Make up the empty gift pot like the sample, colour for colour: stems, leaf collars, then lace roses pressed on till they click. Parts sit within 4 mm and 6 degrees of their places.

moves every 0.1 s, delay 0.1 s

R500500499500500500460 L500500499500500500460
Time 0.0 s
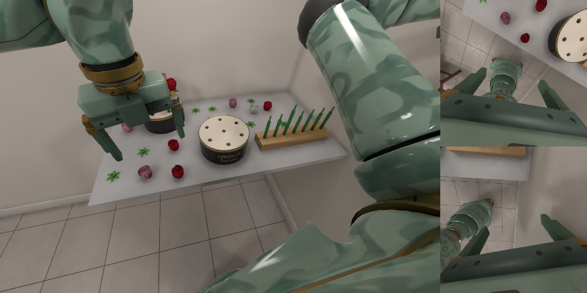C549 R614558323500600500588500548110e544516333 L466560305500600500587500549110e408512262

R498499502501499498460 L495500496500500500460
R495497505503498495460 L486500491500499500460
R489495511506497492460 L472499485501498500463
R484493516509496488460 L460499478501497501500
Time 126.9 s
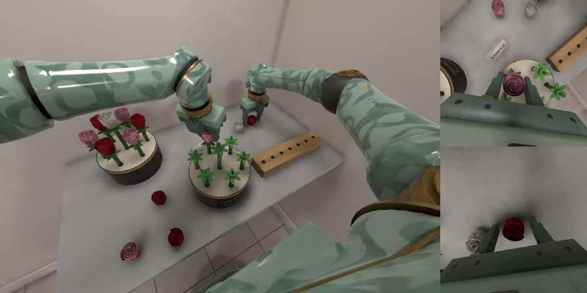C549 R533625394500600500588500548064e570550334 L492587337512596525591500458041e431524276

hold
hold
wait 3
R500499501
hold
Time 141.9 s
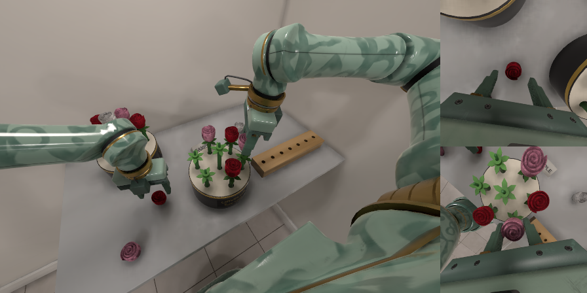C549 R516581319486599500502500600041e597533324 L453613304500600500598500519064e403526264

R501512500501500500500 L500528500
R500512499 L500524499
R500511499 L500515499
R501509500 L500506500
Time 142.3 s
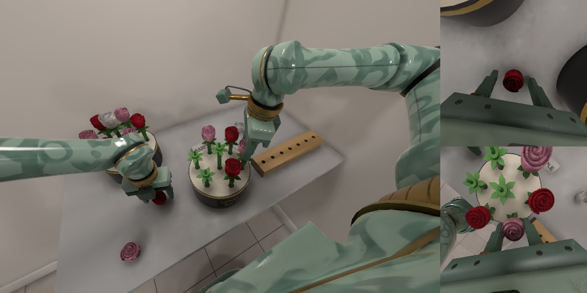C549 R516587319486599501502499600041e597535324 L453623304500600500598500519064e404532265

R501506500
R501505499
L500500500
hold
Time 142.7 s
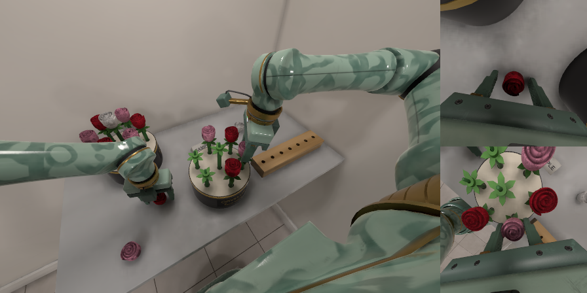C549 R516588319485599501502499600041e598535324 L453624305500600500598500519064e405533266

R500505500
hold
R501503500
R501500500499500499513 L500500500500500500474
hold
R500500499
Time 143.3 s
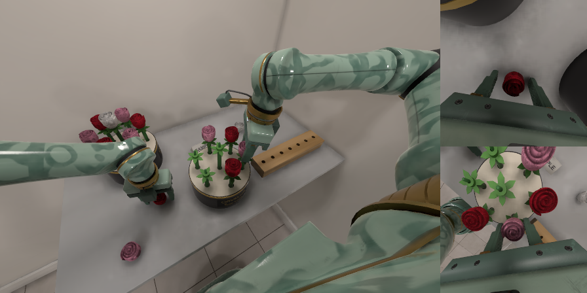C549 R517588319486599500502500600054e597535324 L453624304500600500598500519042e404533265

hold
R500497499 L500497500
R500489500 L501490500500500500496
R500479500 L501479500500498500500
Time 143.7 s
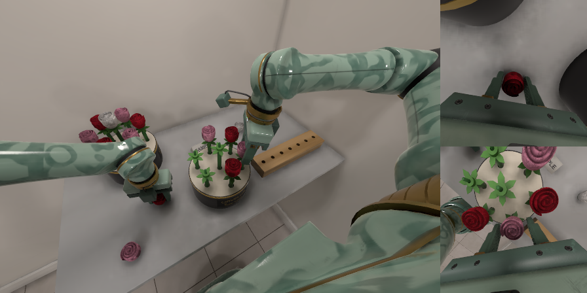C549 R517587319486599500502500600054e597534324 L453624304500600500598500519042e404532265

R501468501 L503465501500495500500
R503465505500501500500 L507454503500492500500
R509476517500504500500 L513448507499489500500
R515492531500506499510 L519449510499488500500
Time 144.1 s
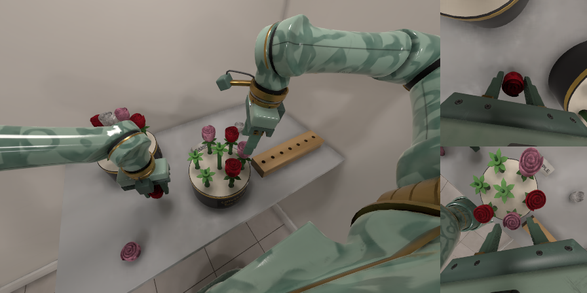C549 R517575321487599501503500600054e598530323 L455608305500600501596500527042e405521264

R520507542500509498500 L526453514500488500500
R521516546500510497500 L531457517500488500500
R518521548500511496500 L535461519500488500500
R514523550500511496500 L538465521500488500500
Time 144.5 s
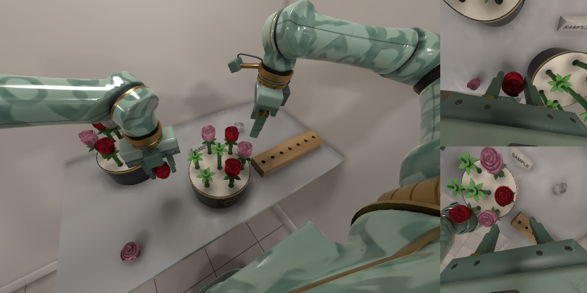C549 R525578338490599502516500599064e601533321 L466589312500600500590500544042e415513267

R508523551500511497500 L537472520500490500500
R502523551500511497500 L533479518500491500500
R495523550500512497500e473504517 L523492512501494500500
R490523549500511497500 L512503506
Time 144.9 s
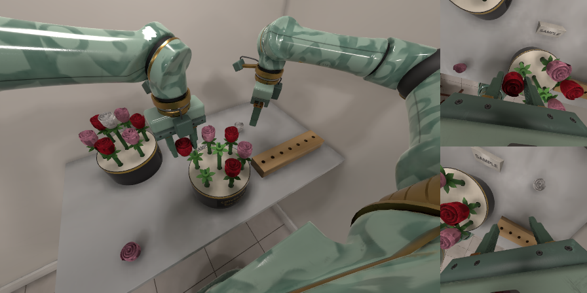C549 R526587359494600501531501595064e593536326 L481578319500600499583501556042e430510271

R487526546501511497500 L503506502
R487531541501511497500
R489536533501510497500
R492538524500508498500
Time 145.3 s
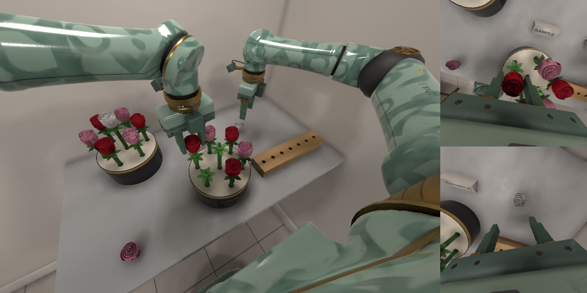C549 R521599377499600500546500589064e579540333 L482580320500600500582500557042e431511272

R496532513501505499500
R498523505501503499500
R499511501
hold
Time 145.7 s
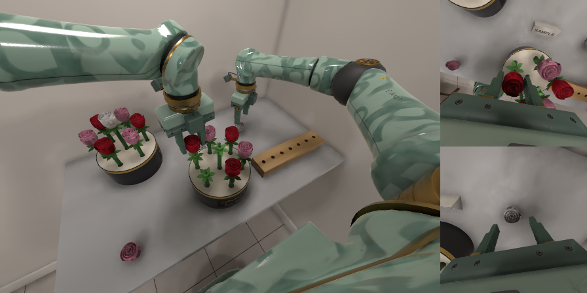C549 R519611382500600500552500585064e573545334 L482579320500600500582500557042e430511272

R500500500
hold
R500500499
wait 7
R498507499500500501500 L501503502
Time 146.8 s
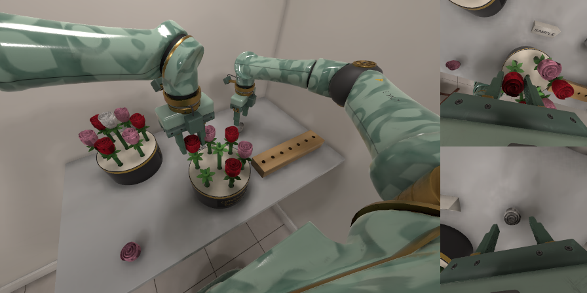C549 R519611382500600500552500585064e573545334 L482580320500600500582500557042e431511272

R496515499 L501507504
R497524499 L501510503
R498529500 L501512501
R500524500 L501512499
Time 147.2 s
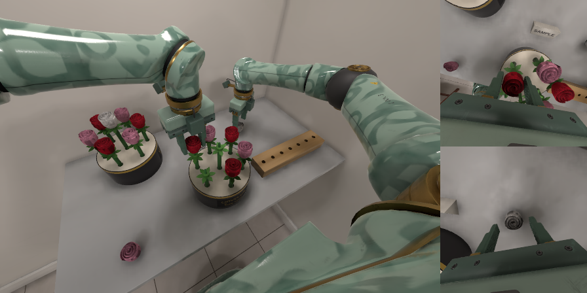C549 R518619382500600500552500585064e571549334 L483583322500600500582500557042e431514273

R500515500 L500511499
R501507499 L500508499
R500502499 L500506499
L500505499
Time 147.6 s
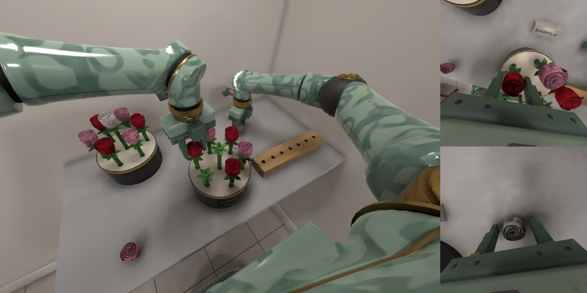C549 R518625382499600500552501585064e571552334 L483586322500600500582500557042e431516274

hold
L499504499
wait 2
L499502499
R500499500500500500474 L499501499499500500512
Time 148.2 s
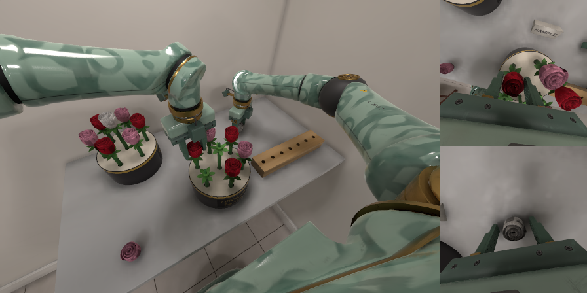C549 R518625382499600500552500585063e570552334 L483587322500600500582500557044e431516274

hold
hold
hold
R500498499 L500497499
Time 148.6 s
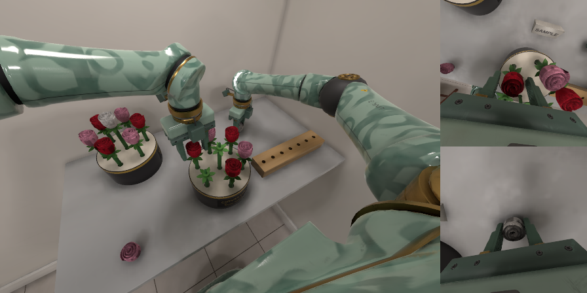C549 R518625382499600500552500585041e571552334 L483587322500600500582500557054e431516274

R500490499 L500489499
R500479499 L500478499
R500465499 L500467498
R499455498e506476501 L497462495500500500510
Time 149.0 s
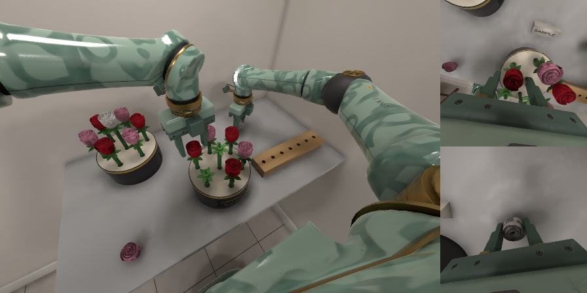C549 R518617382499600500552500585041e572548334 L483579321500600500582500557054e431511272

R499448497 L490471486500501501500
R498447494 L482486474500503500500
R495449487 L475504465500503500500
R493451479499500500500 L471516460500504500500
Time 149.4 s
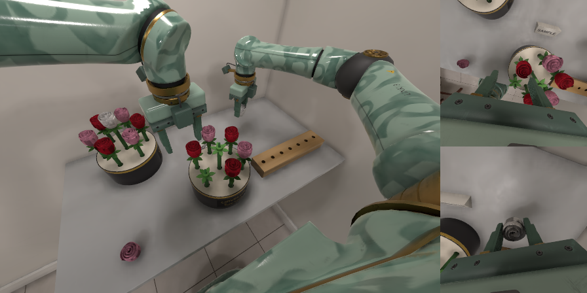C549 R517596379500600501552500586041e575537334 L476572312500600501584500554064e421505266

R491457470 L471524459499504500500
R488463463499500501500 L472526460499504500500
R486471457 L472527460499505500500
R485476453 L472527459500505500500
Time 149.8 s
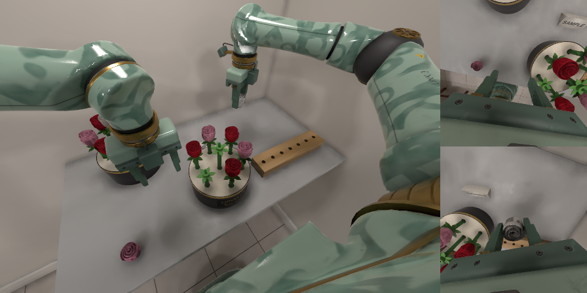C549 R513580365499600501552500585041e580529332 L464583296500600500587500549064e405508259

R484480451 L472527459500504500500
R484481450 L473527460499504500500
R484483450 L473528461499504500500
R484483450 L474530463499504500500
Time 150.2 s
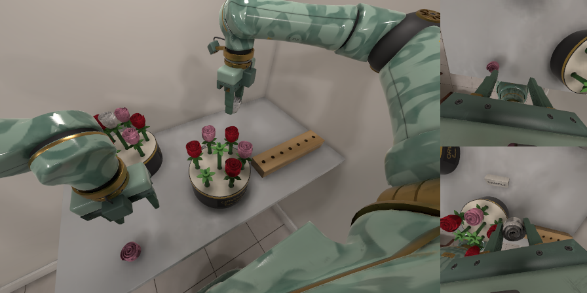C549 R508572345500600502552499585041e580523331 L452595280500600500590500543064e392513249

R483483449 L478532468500504500500
R484486450 L483533474500503500500
R485495454 L490528484
R487504460 L495520492499501501500
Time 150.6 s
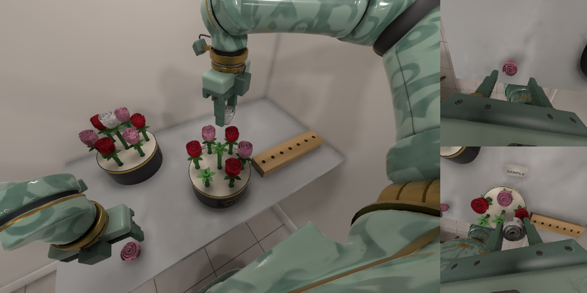C549 R502567326500600502552499585041e575516331 L445608269501600500592499539064e386520244

R492511474 L498510498
R496513488 L500503500
R499509496
hold
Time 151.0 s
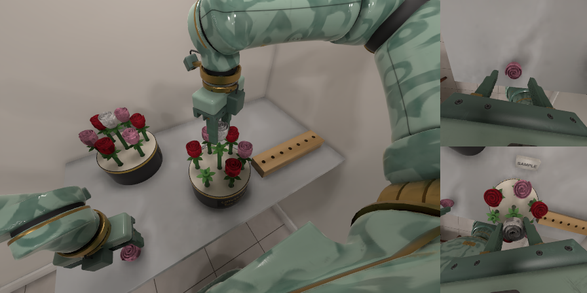C549 R500571319500600501552499585041e572516331 L444611268500600500592500539064e386521245

hold
hold
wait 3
R501504499499500500500 L500507500501500499500
R502509499 L499516501501501499500
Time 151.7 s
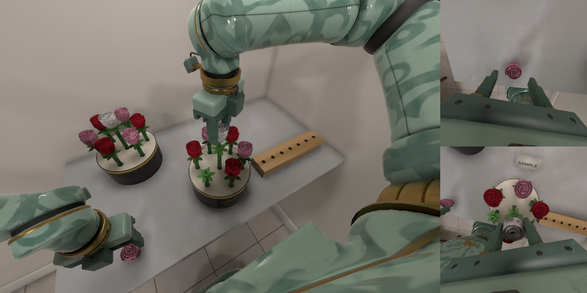C549 R500572319500600500552500585041e572517332 L444612269500600500592500539064e386522245

R502512500 L499525501
R501512500 L500528501
R500512500 L501523500
R500511500 L501515499
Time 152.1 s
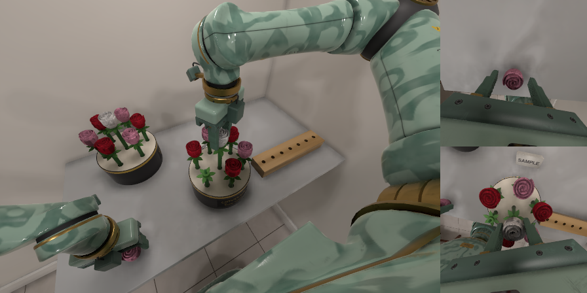C549 R500577319500600500552500585041e573520332 L444622269500600500592499538064e386530248

R500509499 L500507499
R500506499
R500505499
hold
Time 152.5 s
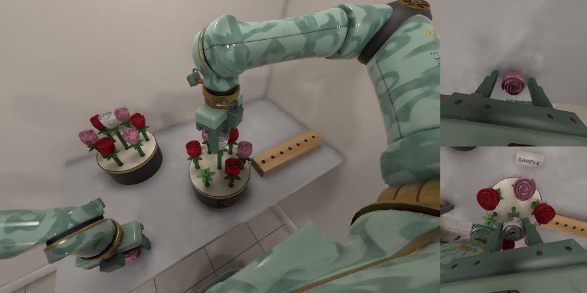C549 R500579319499600500552500585041e572521333 L444624269500600500592499538064e386531248

R501505500
hold
hold
hold
hold
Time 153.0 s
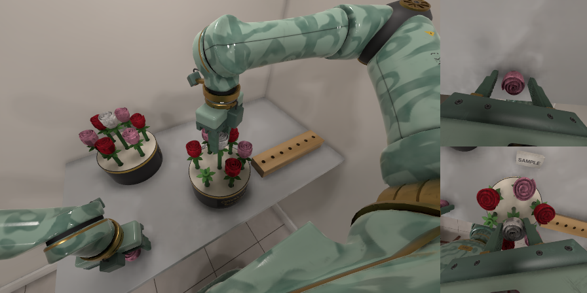C549 R500579319499600500552500585041e573521333 L444624269500600501592499538064e386531248

L500499501
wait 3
R501503499
R501501499500500500513 L501500501500500500474
hold
R500500500
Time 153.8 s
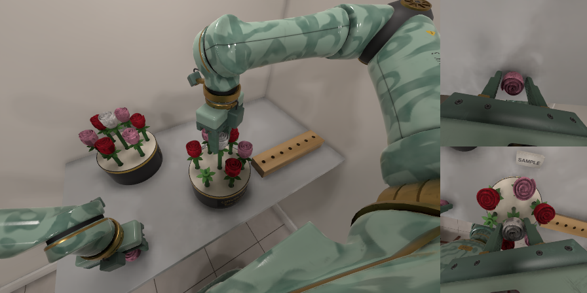C549 R500579318499600500552500585054e573521333 L444624269500600500592499538042e387531248

R500499500
R500497499 L500498499
R500489499 L500491500
R501479500 L502481501
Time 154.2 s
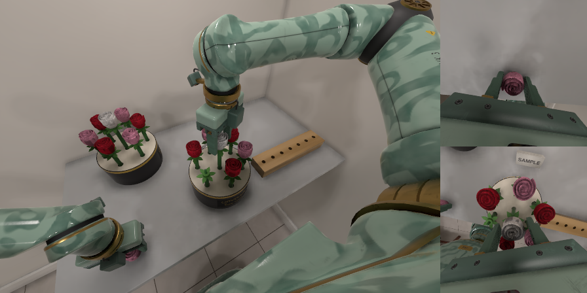C549 R500577318499600500552500585054e573520332 L444623269500600501592499538042e386530248

R503468501 L510471507
R508463503499500500500 L518465514
R522471510 L526464520
R537485517 L531466524
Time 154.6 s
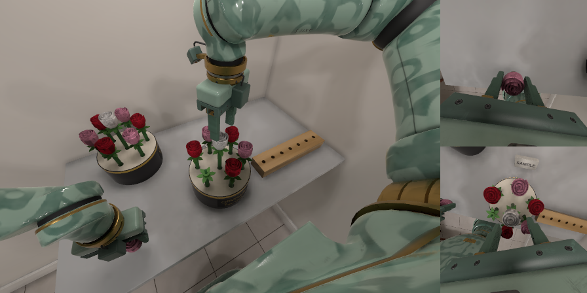C549 R505565321500600500552501585054e578514329 L451609275500600501592499538042e391522251

R547498522 L534469526
R551504525 L535469527
R551508525 L534470527500500500500
R552509525 L534470528
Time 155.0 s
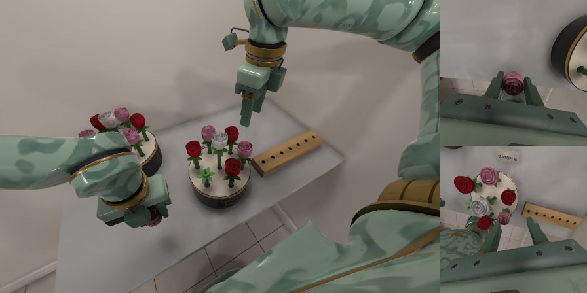C549 R524565331499600499552501585054e597521322 L465596286500600500592500538042e403515260

R551509524 L534471527
R548508523 L534471527
R538506518 L534470527501500500500
R527505513 L533471527
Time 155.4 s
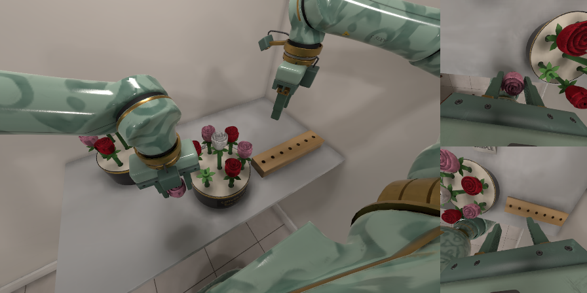C549 R542568340499600499552501585054e609529313 L479584297500600500592500538042e417510266

R514503507 L530478524
R505501502 L526487520
L516497513
L507504506
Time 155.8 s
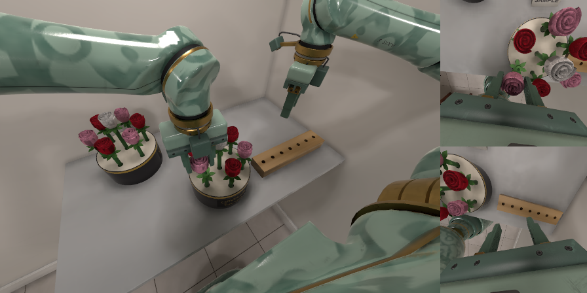C549 R546569342500600499552501585054e611530312 L490578306500600500592500538042e428508270

L502505501
L500502500
hold
hold
L500500499
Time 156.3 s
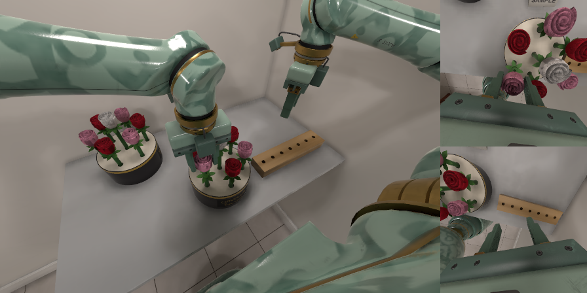C549 R546569342500600499552501585054e611530312 L491579306500600500592499538042e429509271

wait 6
L500500499
hold
hold
hold
L501503501
L501507502
L501511502
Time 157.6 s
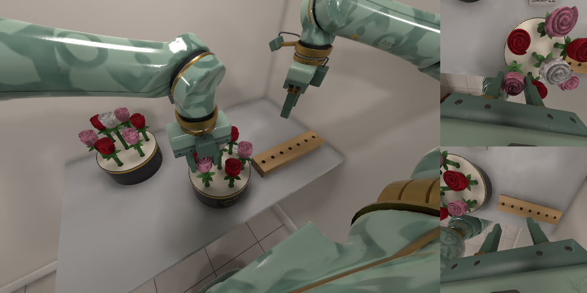C549 R546569342500600499552501585054e611530312 L491581306500600500592500538042e429510271

L501512500
L500512499
L500511499
L500509500
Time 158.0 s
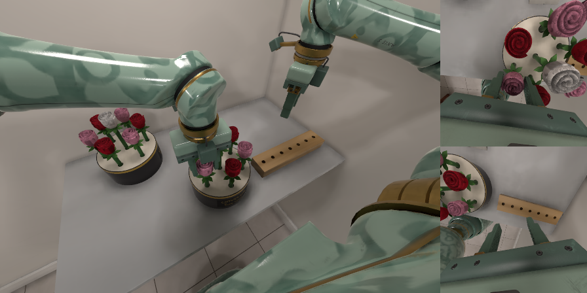C549 R546569342500600499552501585054e611530312 L491586307500600500592500538042e430513272

L500507500
hold
hold
hold
L499503499
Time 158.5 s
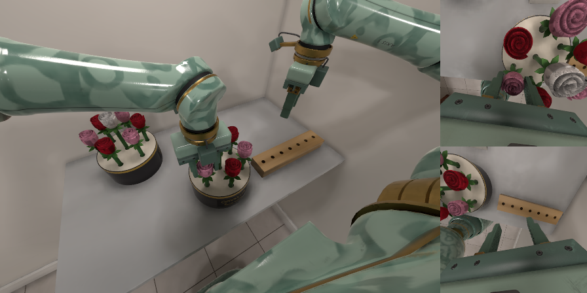C549 R546569342500600499552501585054e611530312 L491586307500600501592499538042e430513273

L499501499499500500512
hold
hold
hold
L500497499
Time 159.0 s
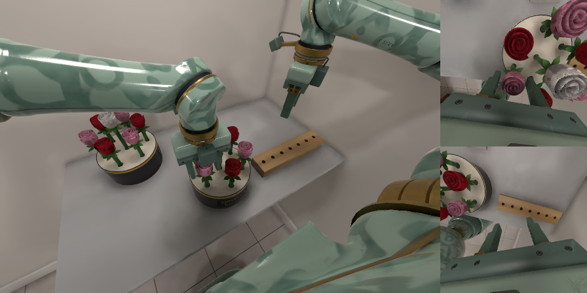C549 R546569342500600499552501585054e611530312 L491587307500600500592500538054e430514273

L500490500
L500482500
L499470499
L495463497
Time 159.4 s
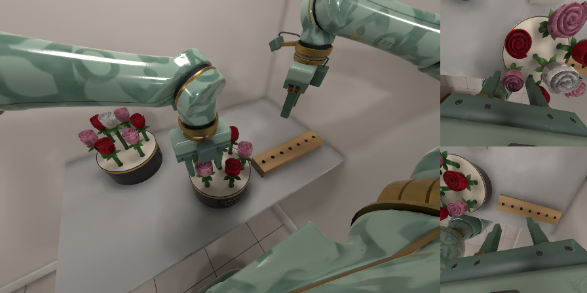C549 R546569342500600499552501585054e611530312 L491582307500600500592500538054e429510271

L483467493
L469477488
L458486484
L453493482
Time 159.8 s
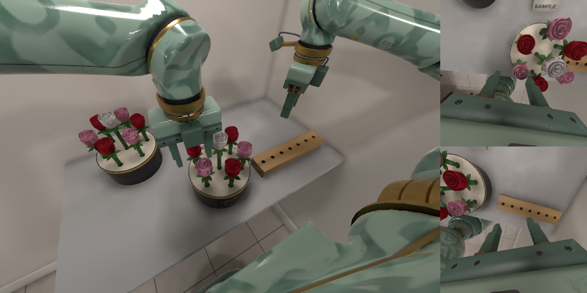C549 R546569342500600499552501585054e611530312 L482570303501600500592499538054e419503264

L452497481
L455499482
L464500486
L475500490
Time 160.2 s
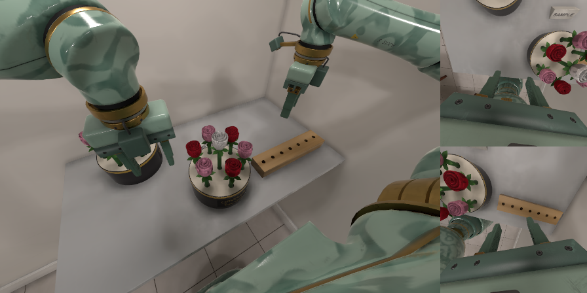C549 R546569342500600499552501585054e611530312 L463568296501600500592499538054e403502254

L488500495
hold
hold
hold
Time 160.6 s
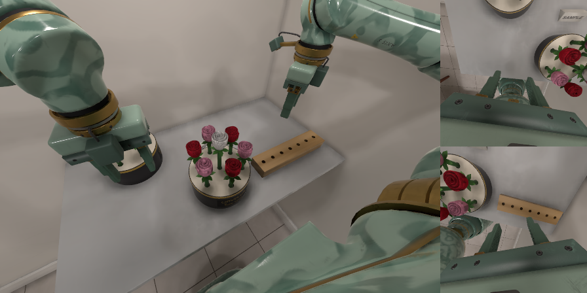C549 R546569342500600499552501585054e611530312 L458568294500600500592500538054e401502252

L500499499
hold
hold
hold
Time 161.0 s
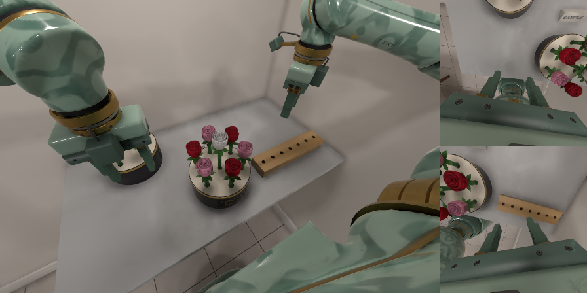C549 R546569342500600499552501585054e611530312 L458568294500600500592500538054e401502252

hold
hold
hold
hold
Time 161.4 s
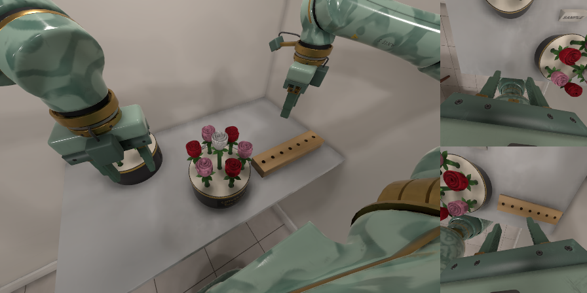C549 R546569342500600499552501585054e611530312 L458568294500600500592500538054e401502252

done
